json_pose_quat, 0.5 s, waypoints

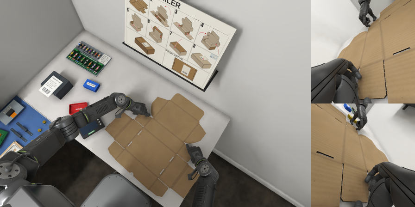R 556 -170 0, 6 10 -99, 53 84 12, 26, tips 13 12 91, 13 65 91, 5 37 62, -8 34 56, -18 33 50. L 568 167 0, 6 -10 -99, -46 88 -12, 26, tips 12 -12 91, 13 -65 91, 5 -37 62, -9 -34 56, -17 -33 50. Base. Camera 325 -120 1112, 29 23 -93, 61 -79 0
{"right": {"position": [0.556, -0.170, 0.000], "rotation": [0.017, 0.276, 0.959, 0.056], "gripper": 0.026, "thumb": [0.013, 0.012, 0.091], "index": [0.013, 0.065, 0.091], "middle": [0.005, 0.037, 0.062], "ring": [-0.008, 0.034, 0.056], "little": [-0.018, 0.033, 0.050]}, "left": {"position": [0.568, 0.167, 0.000], "rotation": [0.016, -0.240, 0.969, -0.056], "gripper": 0.026, "thumb": [0.012, -0.012, 0.091], "index": [0.013, -0.065, 0.091], "middle": [0.005, -0.037, 0.062], "ring": [-0.009, -0.034, 0.056], "little": [-0.017, -0.033, 0.050]}, "base": [0.000, 0.000, 0.000]}

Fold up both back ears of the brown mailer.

{"right": {"position": [0.557, -0.159, 0.029], "rotation": [0.041, 0.273, 0.951, 0.141], "gripper": 0.025, "thumb": [0.016, 0.013, 0.091], "ring": [-0.009, 0.033, 0.056]}, "left": {"position": [0.569, 0.156, 0.029], "rotation": [0.036, -0.237, 0.960, -0.143], "thumb": [0.015, -0.013, 0.091], "middle": [0.005, -0.037, 0.063]}}
